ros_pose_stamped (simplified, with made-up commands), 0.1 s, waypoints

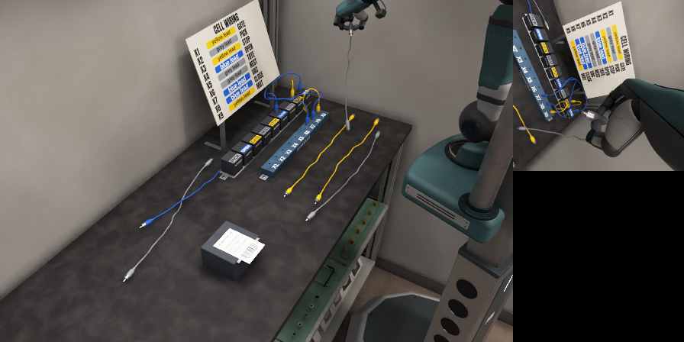R 556 -46 425, 15 -43 -89, 86 50 -10, 2, tips 17 34 106, 19 56 108, 7 45 63. Base. Camera -352 1096 1027, 59 -50 -63, -64 -77 0
pose: {position: {x: 0.5558, y: -0.0459, z: 0.4254}, orientation: {x: 0.475, y: 0.848, z: -0.156, w: 0.174}}
gripper: {position: 0.0020}
thumb: {thumb_x: 0.0175, thumb_y: 0.0337, thumb_z: 0.1063}
index: {index_x: 0.0185, index_y: 0.0560, index_z: 0.1081}
middle: {middle_x: 0.0068, middle_y: 0.0453, middle_z: 0.0627}
base: {forward: 0.0000, left: 0.0000, turn_left: 0.000}

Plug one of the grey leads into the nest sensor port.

pose: {position: {x: 0.6225, y: -0.0008, z: 0.3312}, orientation: {x: 0.391, y: 0.868, z: -0.147, w: 0.270}}
gripper: {position: 0.0000}
thumb: {thumb_x: 0.0185, thumb_y: 0.0477, thumb_z: 0.0983}
index: {index_x: 0.0225, index_y: 0.0380, index_z: 0.0961}
middle: {middle_x: 0.0068, middle_y: 0.0453, middle_z: 0.0629}
